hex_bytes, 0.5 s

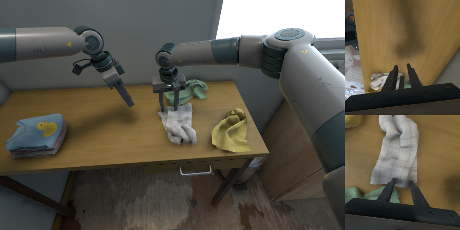R -15 563 531, 0 100 0, -99 0 -16, 51. L -176 478 493, 28 96 1, -43 11 90, 32. Base. Head -5 49. Camera 1418, 0 76 66, 100 0 0

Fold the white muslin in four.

8098018008078027FFABA800800800800800800C0B800800800800800
